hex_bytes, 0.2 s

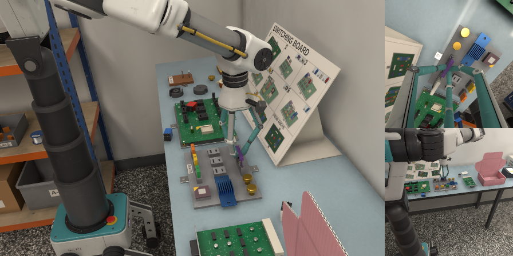R 68 566 759, 0 100 0, -99 0 -13, 4, tips 0 -13 198, 3 4 198, -6 4 198. Base. Camera 616, -5 53 84, 100 9 0

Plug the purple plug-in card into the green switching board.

800800800800800800F5A800800800800800800800800800800800800
